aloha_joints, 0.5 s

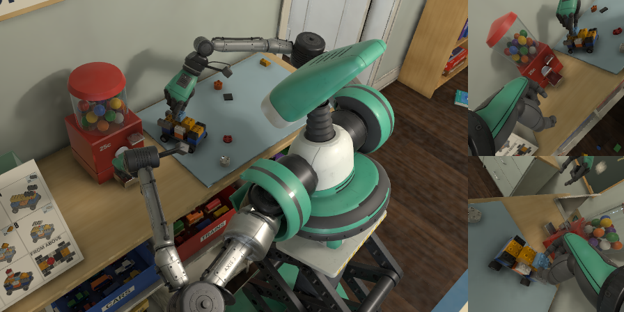R joints 111 28 -88 83 117 -64 -57, 564 27 118, 20 5 -98, -24 97 0, 15, tips 15 27 124, 15 68 125, 7 45 63, -10 43 56, -22 42 51. L joints 119 107 -77 133 102 -75 6, 394 334 178, 0 -1 -100, -93 38 0, 29, tips 15 -17 124, 15 -77 125, 6 -44 74, -10 -41 66, -22 -39 60. Torso joints 145. Base. Camera -280 829 1140, 42 -55 -72, -75 -66 6
[2.075, 1.872, -1.341, 2.329, 1.781, -1.307, 0.112, 0.30, 0.015, -0.017, 0.124, 0.015, -0.077, 0.125, 0.006, -0.044, 0.074, -0.010, -0.041, 0.066, -0.022, -0.039, 0.060, 1.936, 0.487, -1.537, 1.446, 2.042, -1.111, -0.993, 0.15, 0.015, 0.027, 0.124, 0.015, 0.068, 0.125, 0.007, 0.045, 0.063, -0.010, 0.043, 0.056, -0.022, 0.042, 0.051, 0.145, 0.000, 0.000, 0.000]

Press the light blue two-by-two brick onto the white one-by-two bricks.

[2.075, 1.871, -1.341, 2.329, 1.781, -1.307, 0.112, 0.30, 0.015, -0.017, 0.124, 0.015, -0.077, 0.125, 0.007, -0.043, 0.074, -0.010, -0.041, 0.066, -0.021, -0.040, 0.059, 1.911, 0.492, -1.541, 1.458, 2.028, -1.094, -1.005, 0.00, 0.016, 0.043, 0.119, 0.017, 0.051, 0.120, 0.007, 0.045, 0.063, -0.010, 0.044, 0.056, -0.021, 0.042, 0.051, 0.145, 0.000, 0.000, 0.000]
